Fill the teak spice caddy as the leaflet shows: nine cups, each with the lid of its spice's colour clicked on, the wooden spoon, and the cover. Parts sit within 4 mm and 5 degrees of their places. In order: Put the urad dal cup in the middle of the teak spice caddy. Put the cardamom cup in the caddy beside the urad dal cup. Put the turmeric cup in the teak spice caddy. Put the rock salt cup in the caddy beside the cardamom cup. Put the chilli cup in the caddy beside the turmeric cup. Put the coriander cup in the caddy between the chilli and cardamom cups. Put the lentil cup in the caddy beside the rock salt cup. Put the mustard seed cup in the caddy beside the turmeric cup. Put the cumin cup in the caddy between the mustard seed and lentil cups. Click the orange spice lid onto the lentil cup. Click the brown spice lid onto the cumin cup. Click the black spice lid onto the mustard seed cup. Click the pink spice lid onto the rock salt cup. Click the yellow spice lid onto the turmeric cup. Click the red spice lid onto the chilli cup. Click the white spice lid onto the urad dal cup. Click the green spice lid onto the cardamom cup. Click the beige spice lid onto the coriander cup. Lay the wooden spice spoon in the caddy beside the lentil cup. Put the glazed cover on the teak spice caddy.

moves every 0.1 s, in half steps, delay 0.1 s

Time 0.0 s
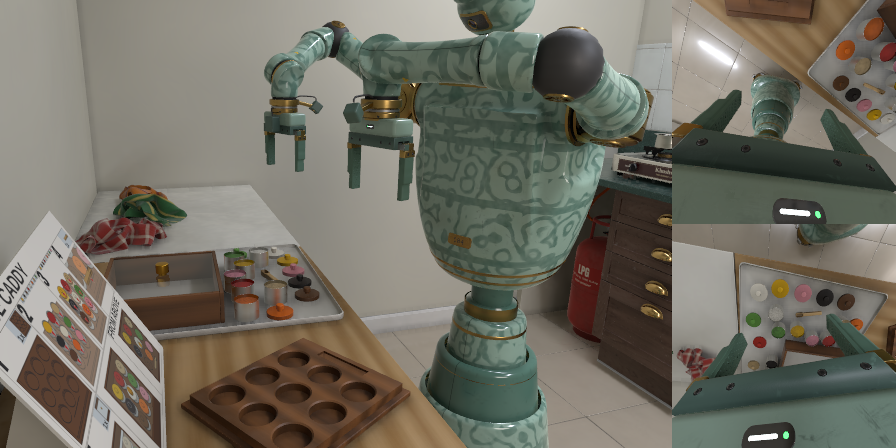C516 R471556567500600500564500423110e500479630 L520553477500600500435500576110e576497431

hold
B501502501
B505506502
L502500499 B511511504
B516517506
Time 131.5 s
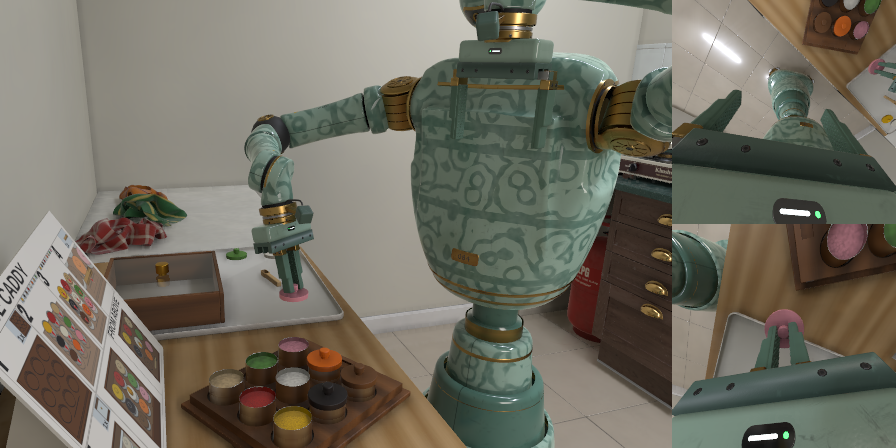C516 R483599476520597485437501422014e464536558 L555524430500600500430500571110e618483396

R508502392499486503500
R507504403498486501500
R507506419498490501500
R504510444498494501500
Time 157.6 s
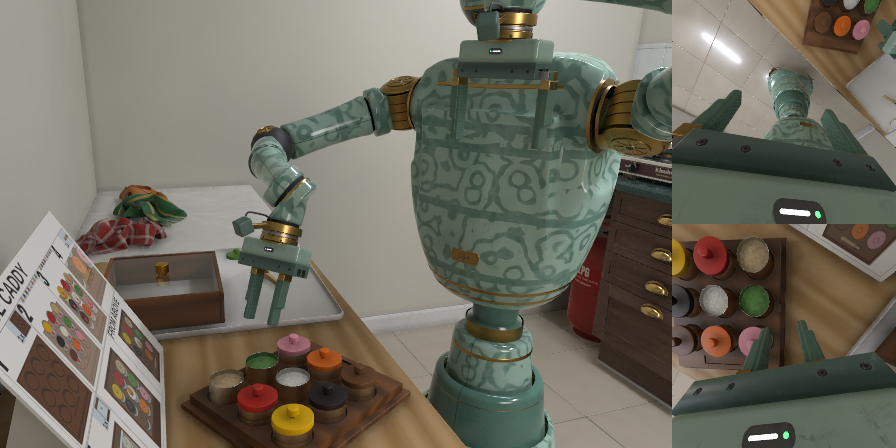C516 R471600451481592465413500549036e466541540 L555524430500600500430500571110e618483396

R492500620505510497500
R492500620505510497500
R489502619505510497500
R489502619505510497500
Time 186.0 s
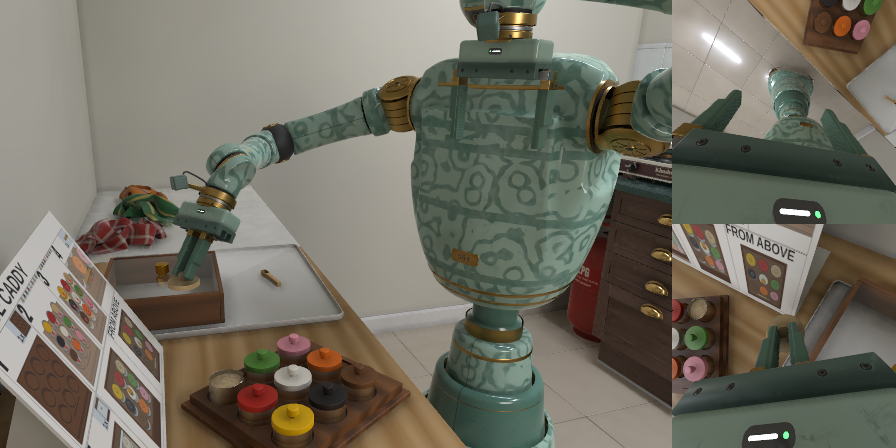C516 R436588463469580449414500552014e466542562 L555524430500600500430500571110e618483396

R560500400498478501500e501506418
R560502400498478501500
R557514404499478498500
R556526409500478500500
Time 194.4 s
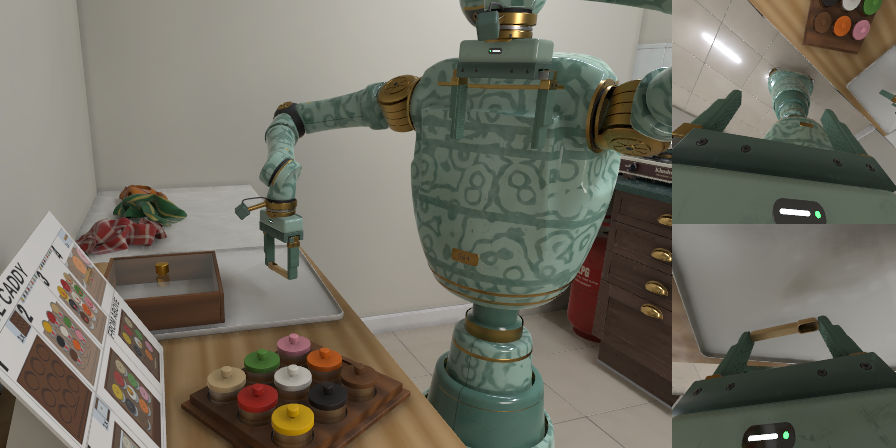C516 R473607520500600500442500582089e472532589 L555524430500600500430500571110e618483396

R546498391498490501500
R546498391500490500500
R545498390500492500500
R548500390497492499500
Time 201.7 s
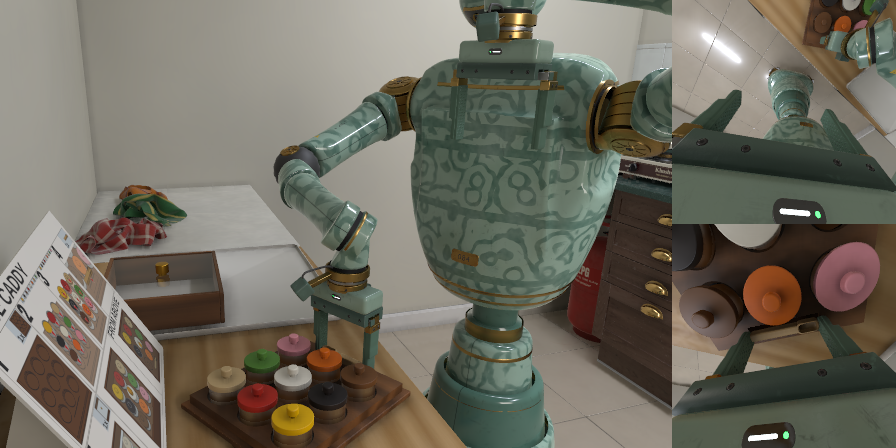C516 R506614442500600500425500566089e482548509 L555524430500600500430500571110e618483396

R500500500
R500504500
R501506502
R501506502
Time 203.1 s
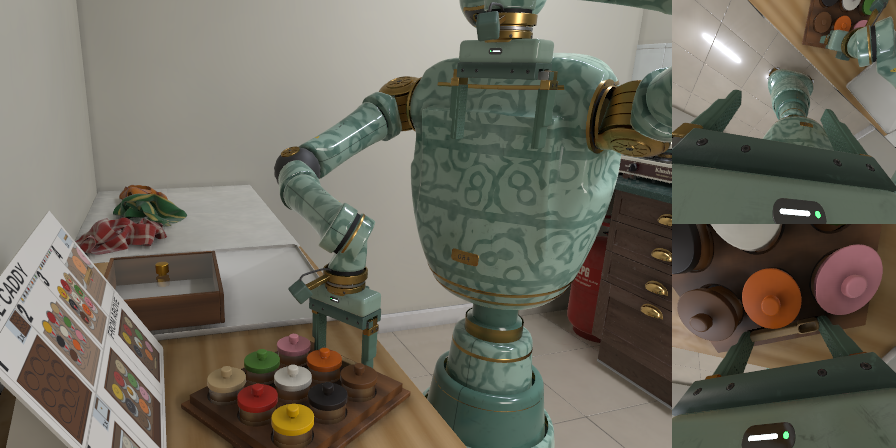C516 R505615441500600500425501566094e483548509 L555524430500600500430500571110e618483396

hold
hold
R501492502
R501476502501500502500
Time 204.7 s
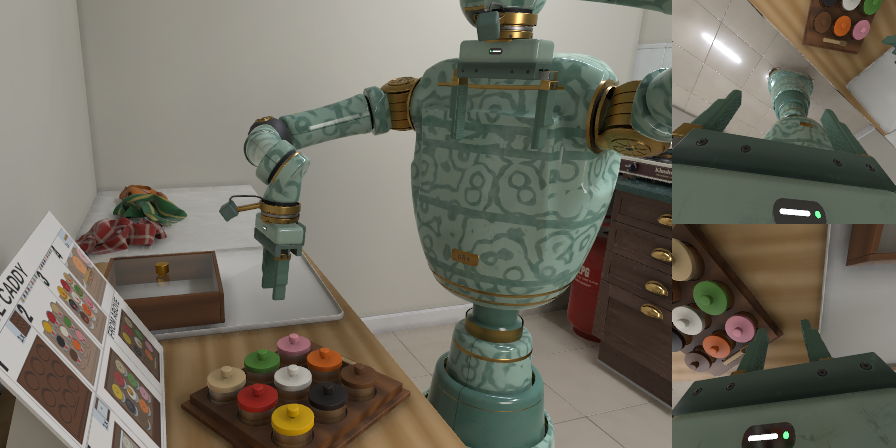C516 R472594465492600496459500591046e466536536 L555524430500600500430500571110e618483396

R409498567499530507500
R411498566499528507500
R411500566499528507500
R409500567499530507500
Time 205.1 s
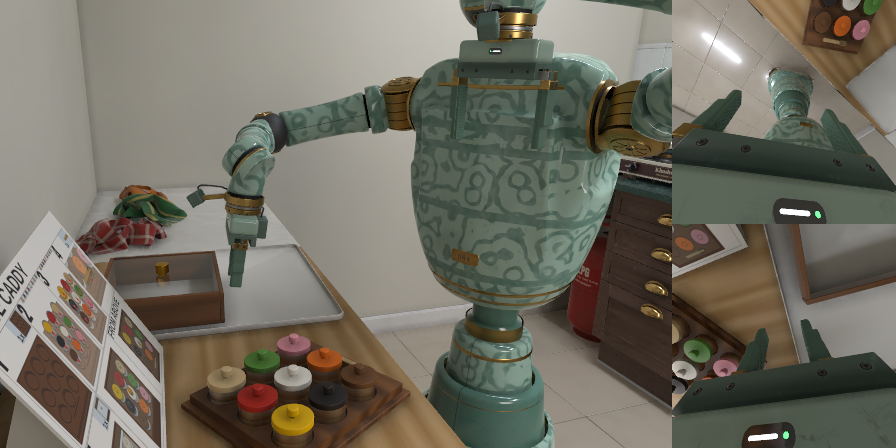C516 R451594480485599497482500598046e463534553 L555524430500600500430500571110e618483396

R411498566499530507500
R411498566501530506500
R411498566502530508500
R411500566502530508500
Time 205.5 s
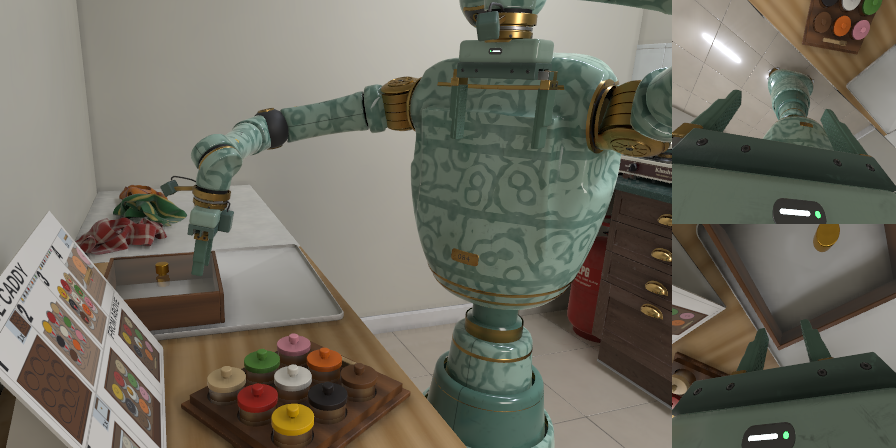C516 R434594492481598501501500600046e463533560 L555524430500600500430500571110e618483396

R414498564502528508500
R425498556501524506500
R440498545501520506500
R456500532500514504500
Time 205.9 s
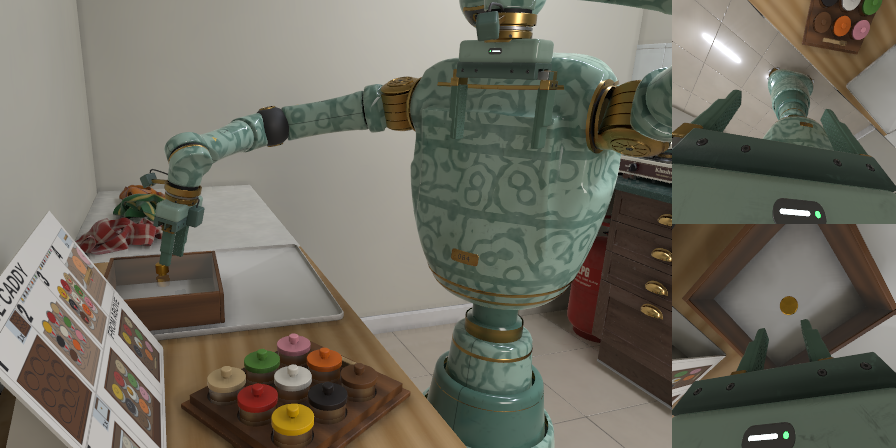C516 R416594505477597506522499598046e464532564 L555524430500600500430500571110e618483396

R473498521
R488498511501502502500
hold
hold
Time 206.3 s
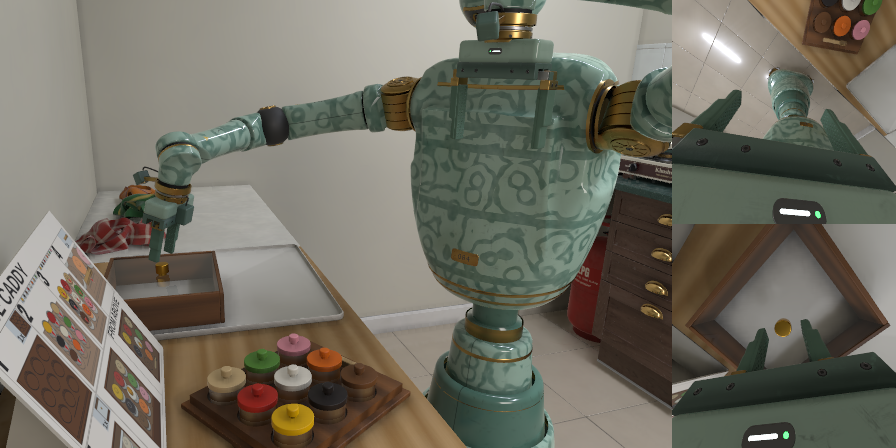C516 R412594508476597507525499597046e464532565 L555524430500600500430500571110e618483396

hold
hold
R501510497498500501500
R500522496
R500528496
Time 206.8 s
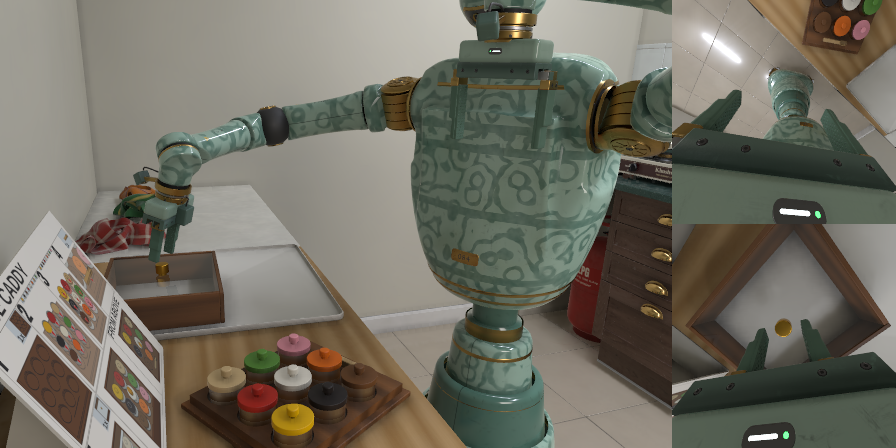C516 R412594508476597507525500597046e464532565 L555524430500600500430500571110e618483396

R499528498
R502524499
R503520501
R500510500
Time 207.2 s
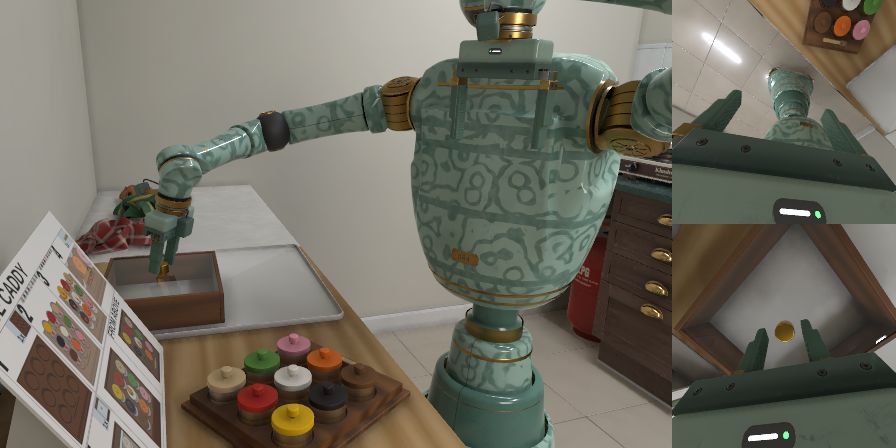C516 R412601507476597506525500597046e464535563 L555524430500600500430500571110e618483396

R500506500
hold
hold
R501498502500500500460
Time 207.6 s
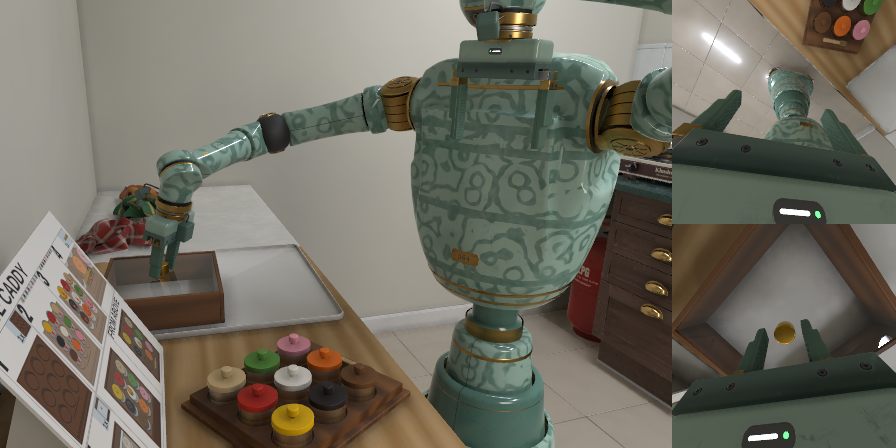C516 R412602507476597506525500597046e464536563 L555524430500600500430500571110e618483396

R501498502500500500460
R501498502500500500460
hold
R500496500
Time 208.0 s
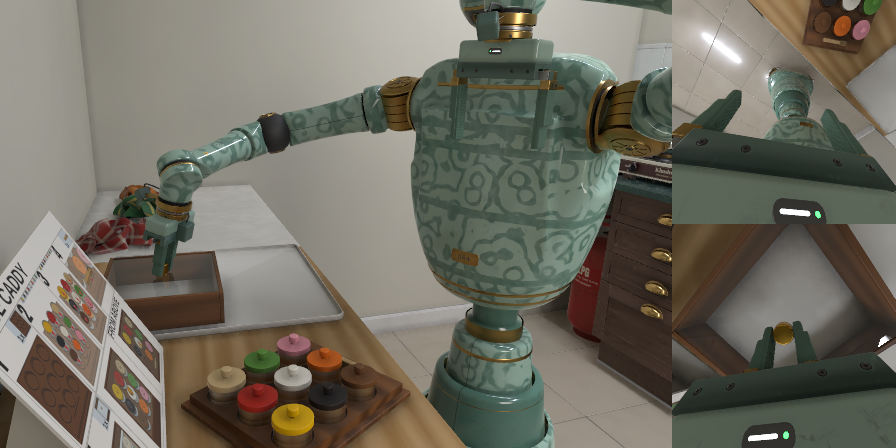C516 R412602507476597506525500597025e464535563 L555524430500600500430500571110e618483396

R500478500
R502456499
R502432499498492501500
R509416500498482501500
R527412504498472501500
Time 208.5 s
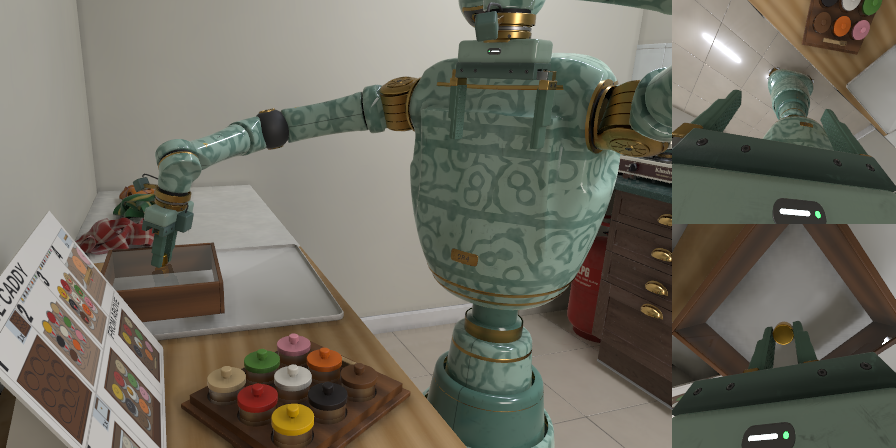C516 R412595507476597506523500597025e464532564 L555524430500600500430500571110e618483396

R549422508500466500500
R571446514500464500500
R586468517500464500500
R595484517500464500500
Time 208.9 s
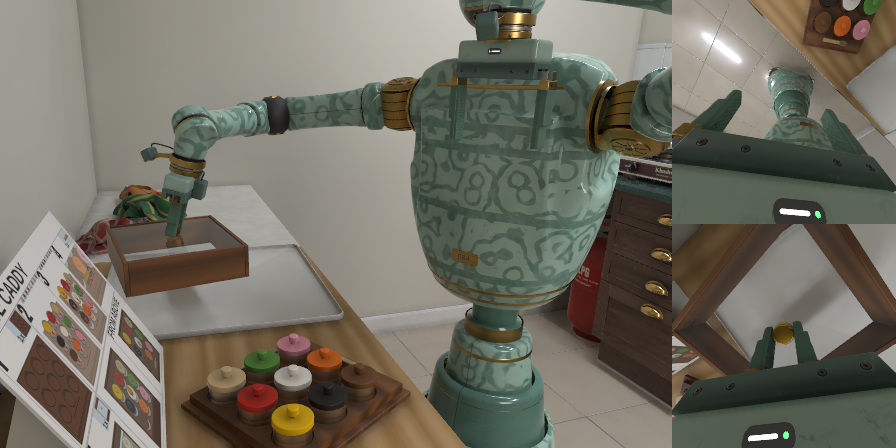C516 R421581509475597500499500600025e465525574 L555524430500600500430500571110e618483396

R597492516499462498500
R597496516501462497500
R597496516501462497500
R600496508500464500500
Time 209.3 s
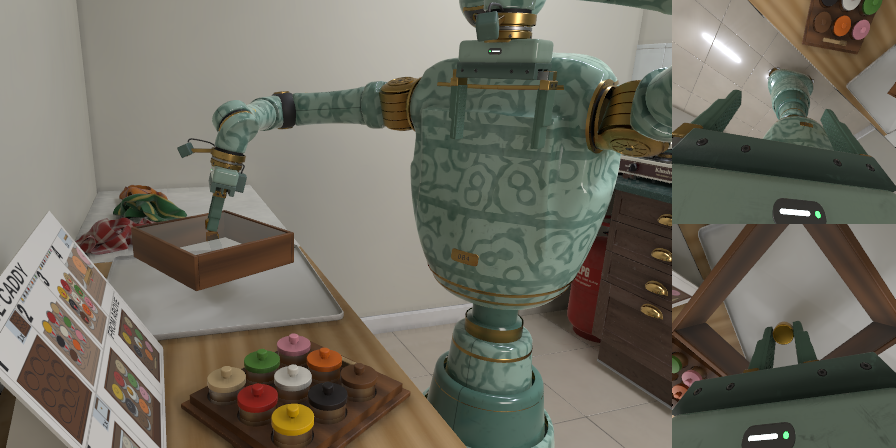C516 R443579513476597492469500595025e471523589 L555524430500600500430500571110e618483396

R599496499500464500500
R596496480500462500500
R591496463499462498500
R582496445499462498500
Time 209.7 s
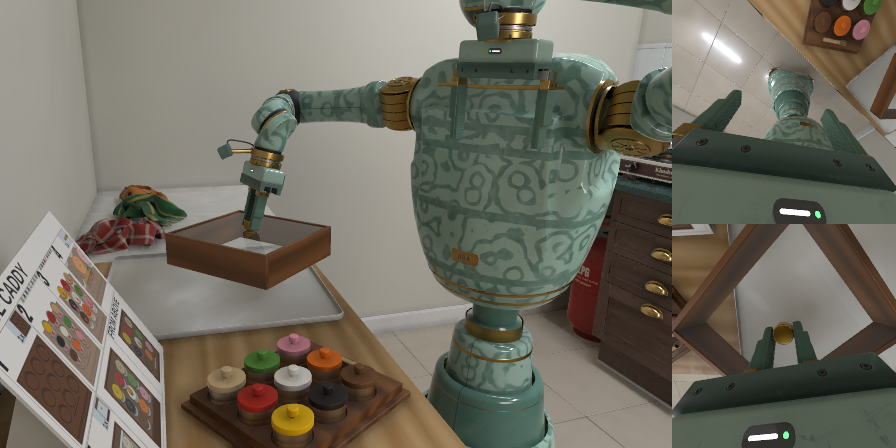C516 R460579512478597487448500585025e472523591 L555524430500600500430500571110e618483396

R572496432500462500500
R560494421500460500500
R550496415500462500500
R538496410500462500500
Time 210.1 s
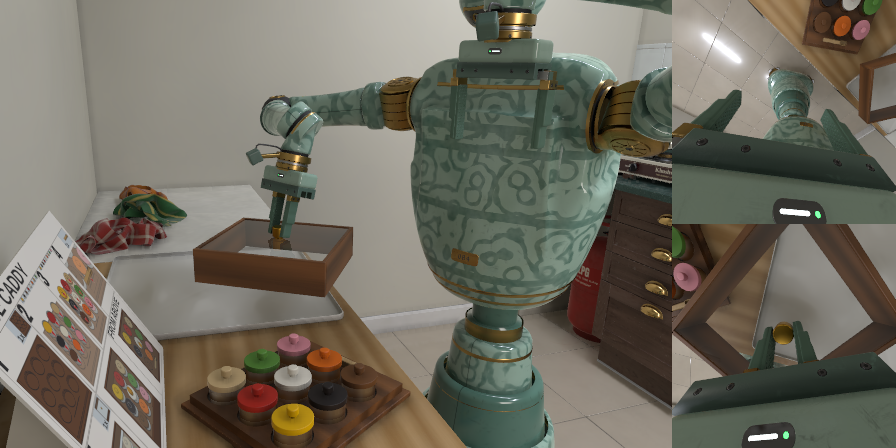C516 R475579499483597482426500567025e467527578 L555524430500600500430500571110e618483396

R530496407498462501500
R523494404497464499500
R520494406497464499500
R517494405498464501500
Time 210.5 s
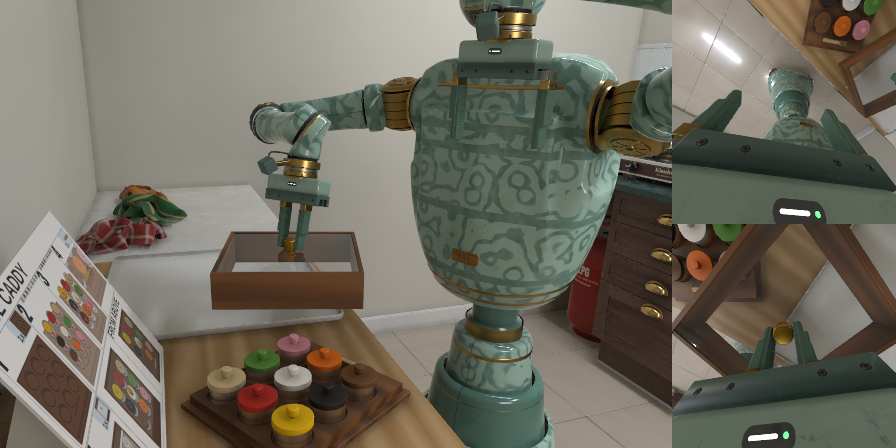C516 R482579477491597478409501542025e463530554 L555524430500600500430500571110e618483396

R513494405498464501500
R512494403498462501500
R512494403498464501500
R513494405498464501500
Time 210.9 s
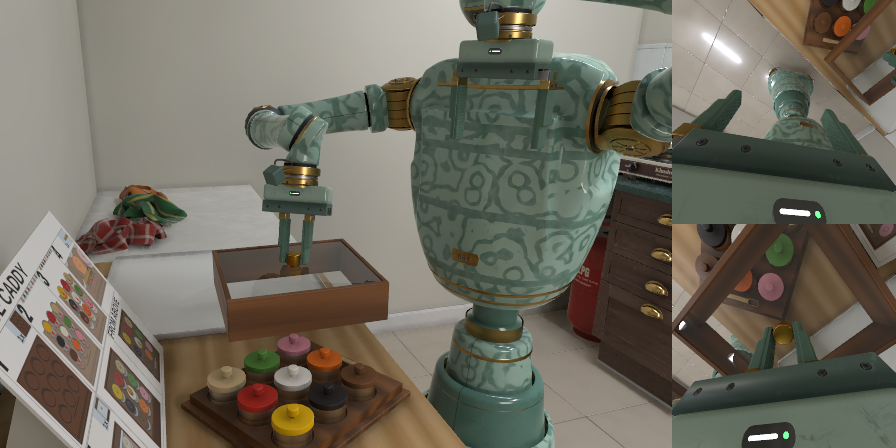C516 R484579459497597476402501518025e464530540 L555524430500600500430500571110e618483396

R513494405498464501500
R511494406498464501500
R512496408498464501500
R509498418498468501500
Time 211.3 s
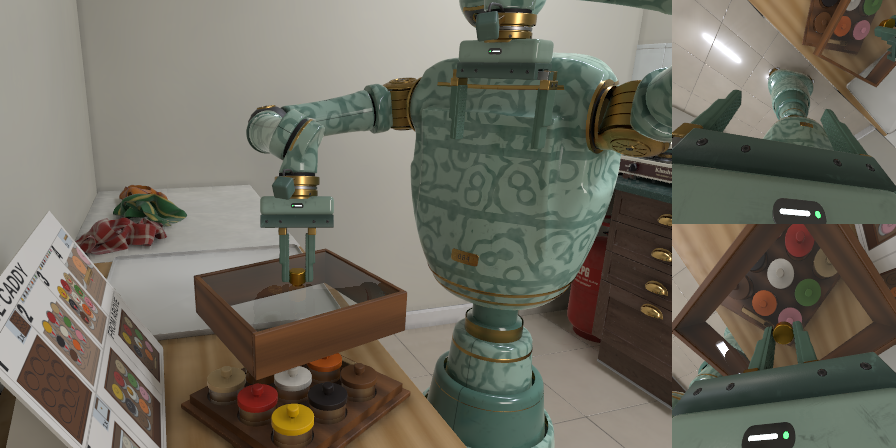C516 R487579437504597477401501487025e471528518 L555524430500600500430500571110e618483396

R507502433498476501500
R505504450498484501500
R504504466496490502500
R500502484
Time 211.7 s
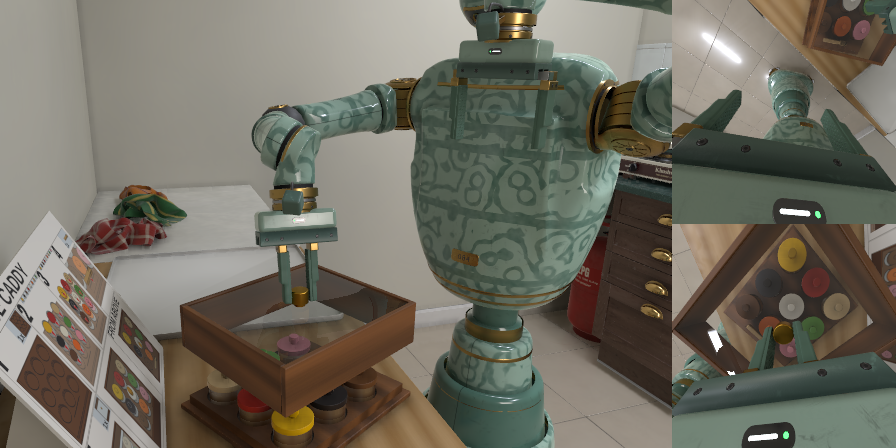C516 R489581423508597477404501470025e477528507 L555524430500600500430500571110e618483396

R500498496
R498496501500500500500
hold
R501494502
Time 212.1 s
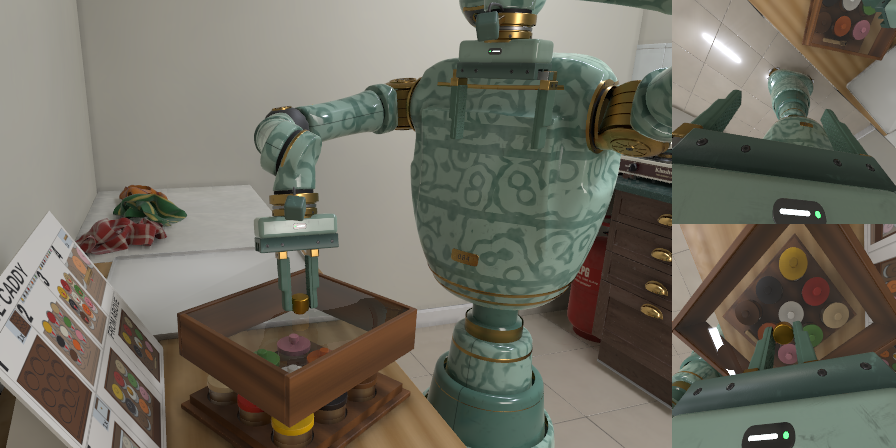C516 R489582422508597476405500469025e477528507 L555524430500600500430500571110e618483396

hold
hold
hold
R500492504
hold
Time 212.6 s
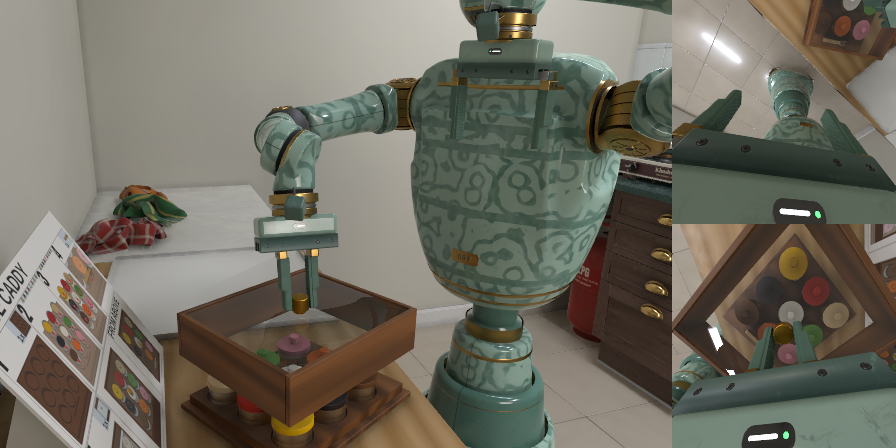C516 R489582422508597477405500469025e477528507 L555524430500600500430500571110e618483396

R501494502
hold
hold
R502510499
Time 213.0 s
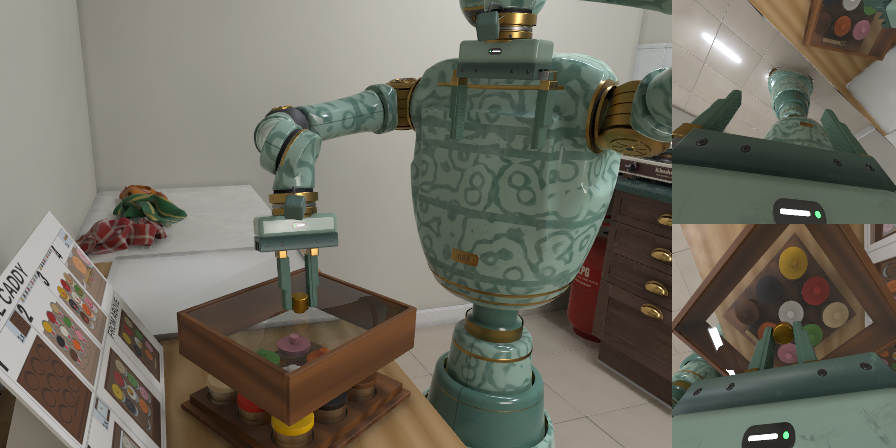C516 R489582422508597477405500469025e477528507 L555524430500600500430500571110e618483396

R502528499500498500500
R502546499500496500500
R502550499
R503544501
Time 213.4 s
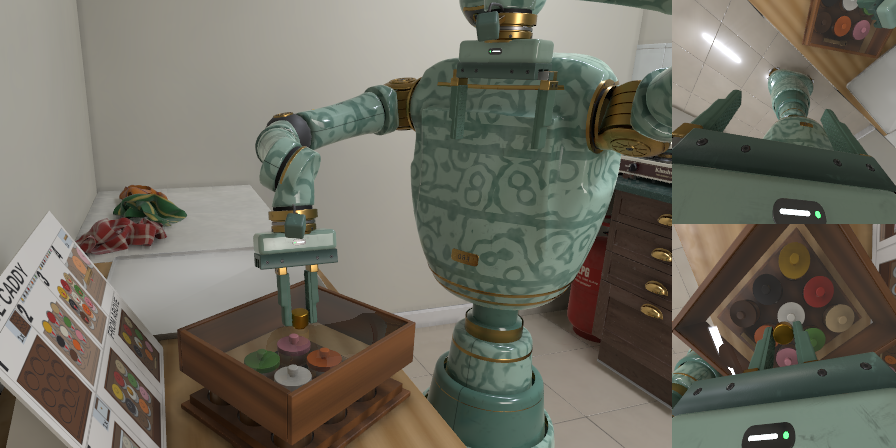C516 R489589422508597477405500468025e478531506 L555524430500600500430500571110e618483396

R501530502
R501514502
hold
hold
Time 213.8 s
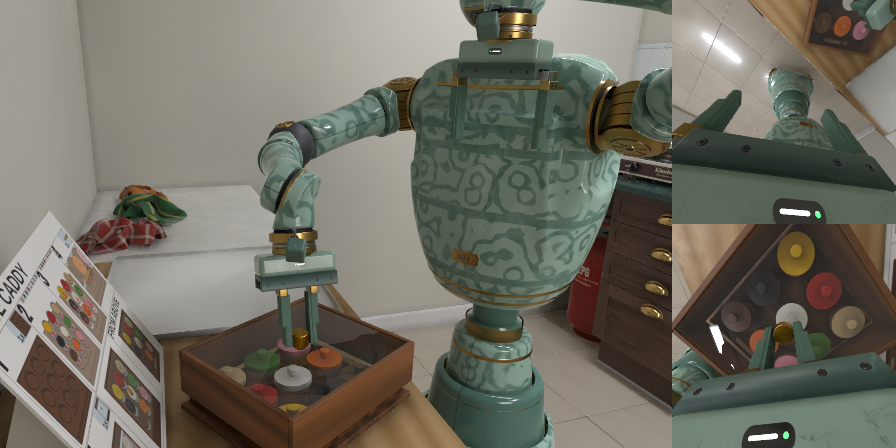C516 R489596421508597477405500468025e480535506 L555524430500600500430500571110e618483396

hold
R501496502499498498500
R499496503
R499500503
R499502503
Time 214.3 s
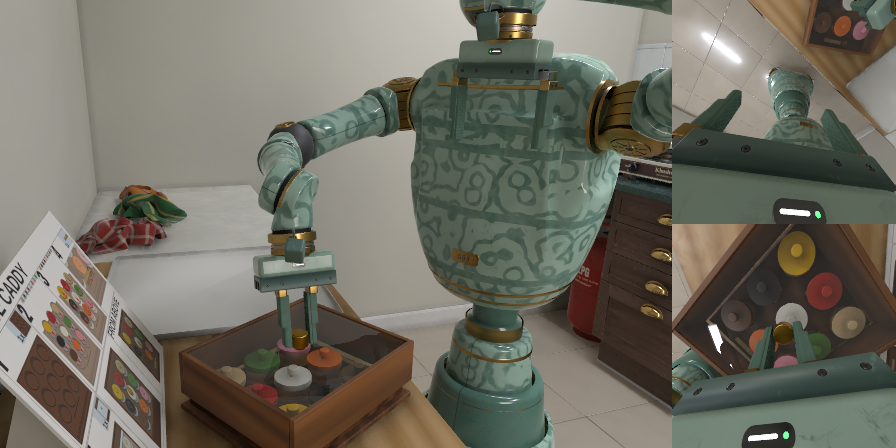C516 R489596422509597477406501467025e480536506 L555524430500600500430500571110e618483396

R501504502
R501504502
R503504501
R503504501
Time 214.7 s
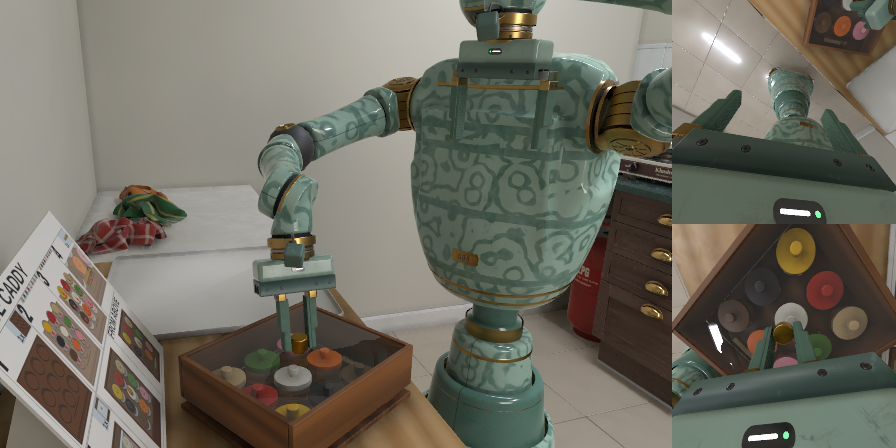C516 R489598422509597477406501467025e480537506 L555524430500600500430500571110e618483396

R501504502
R501506502
R501506502
R501504502
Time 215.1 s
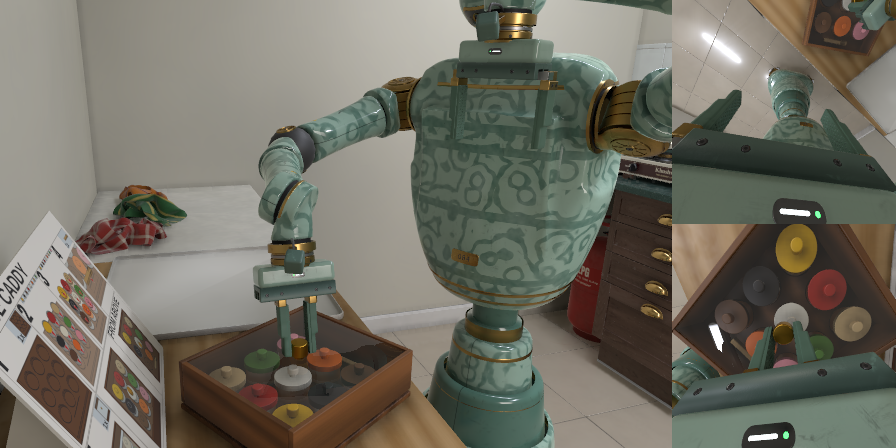C516 R489600422509597477406501467025e480538506 L555524430500600500430500571110e618483396

R501502502
hold
hold
hold
R501496502500500500500
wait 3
R500498500500500500515
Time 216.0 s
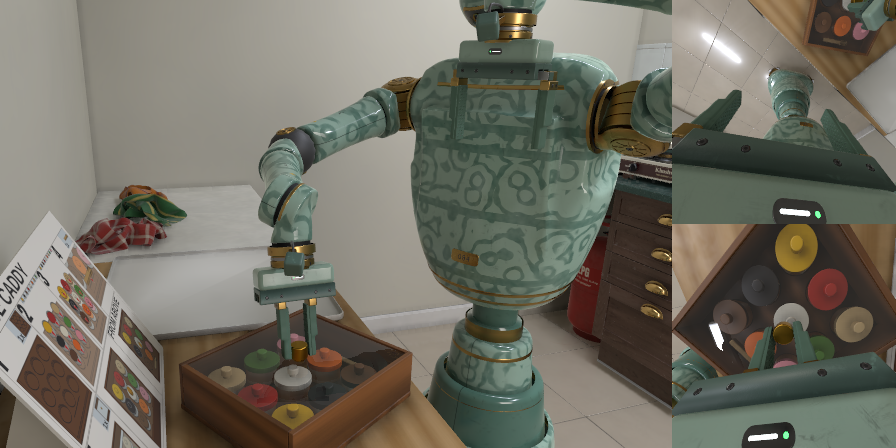C516 R489601422509597476406501467025e480538507 L555524430500600500430500571110e618483396

hold
hold
R501500502
R501494502
R501480502
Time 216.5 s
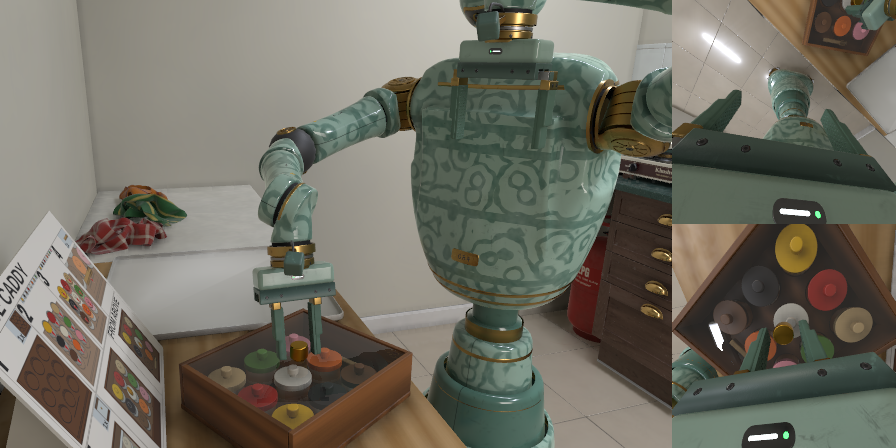C516 R489600422509597476406501467040e480538506 L555524430500600500430500571110e618483396

R503462501
R503442501
R505428504
R514418513
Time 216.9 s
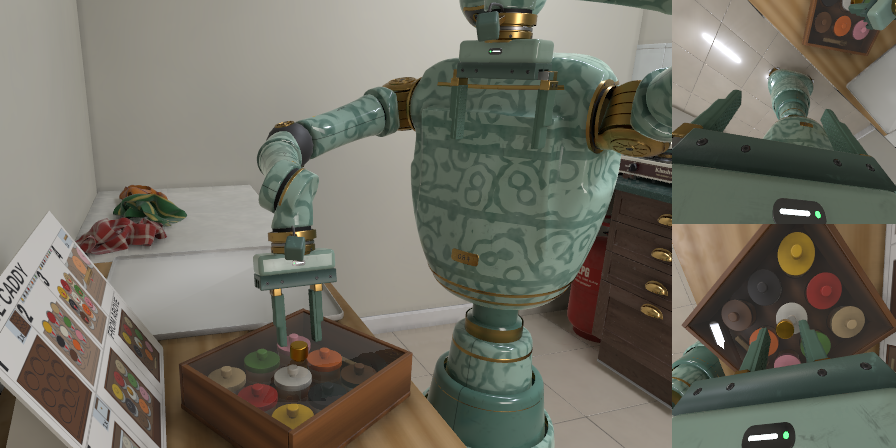C516 R489591422509597476406501467040e478532507 L555524430500600500430500571110e618483396

R528422526500500500530
R545440542
R555462552
R557482551
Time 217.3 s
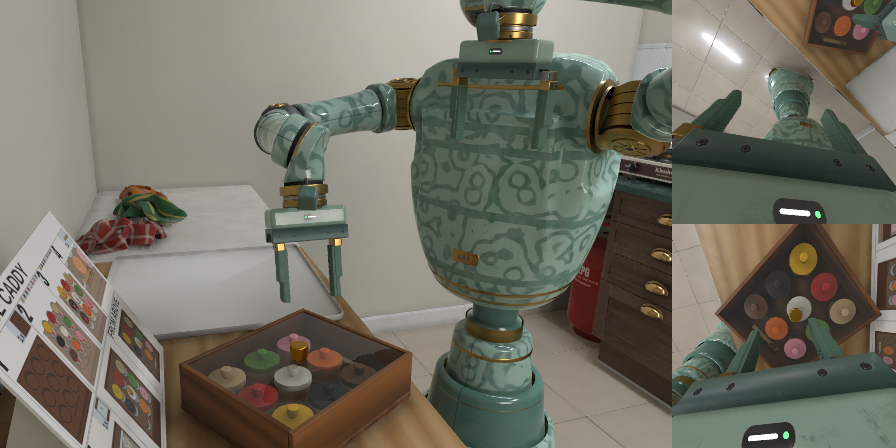C516 R494578427509597475406500467070e474526511 L555524430500600500430500571110e618483396

R548494543
R536500533
R523502522
R513500511
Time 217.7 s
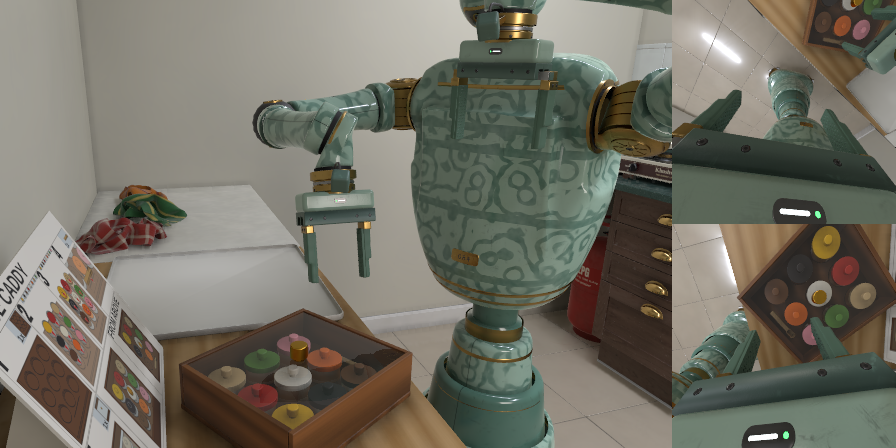C516 R504576436509597476406500467070e471526515 L555524430500600500430500571110e618483396

hold
hold
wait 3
R502502499
hold
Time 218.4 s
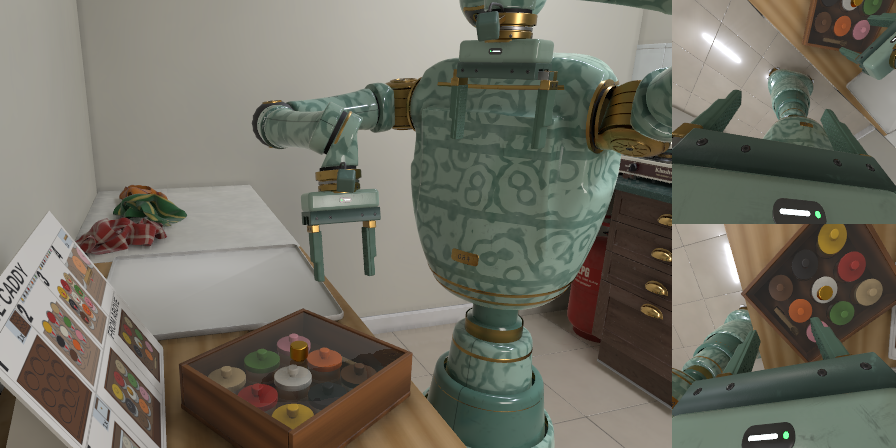C516 R505576437509597476406501467070e471526516 L555524430500600500430500571110e618483396

hold
hold
hold
hold
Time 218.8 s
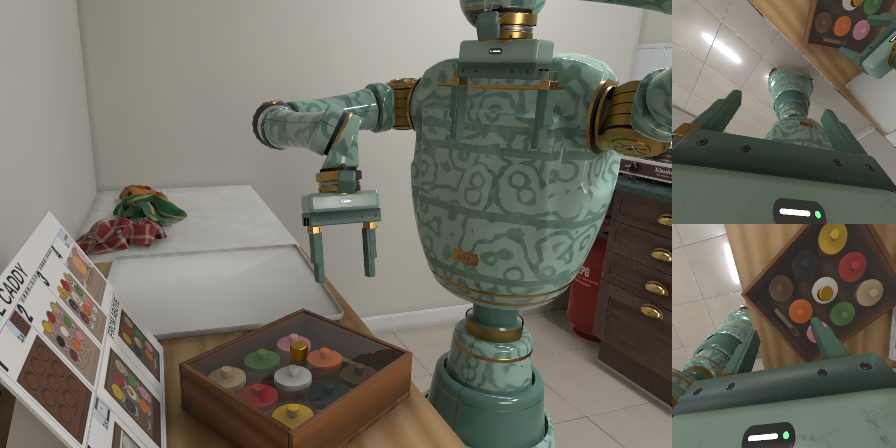C516 R505576437509597476406501467070e471526516 L555524430500600500430500571110e618483396

hold
hold
hold
hold
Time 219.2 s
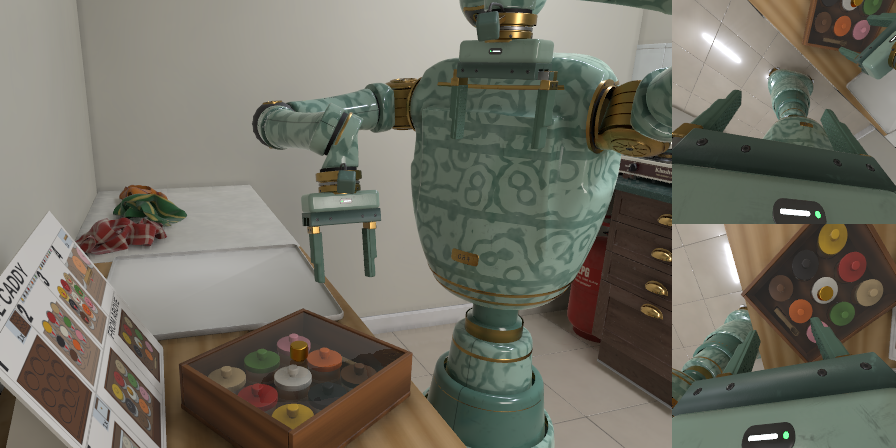C516 R505576437509597476406501467070e471526516 L555524430500600500430500571110e618483396

hold
hold
hold
hold
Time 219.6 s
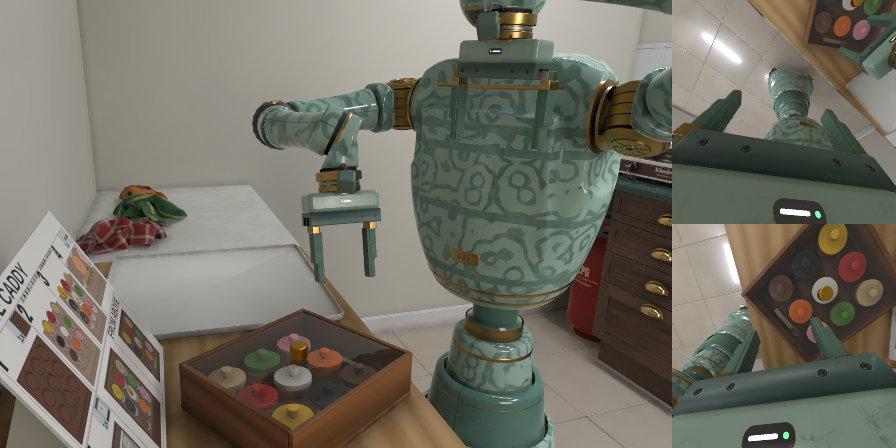C516 R505576437509597476406501467070e471526516 L555524430500600500430500571110e618483396

done
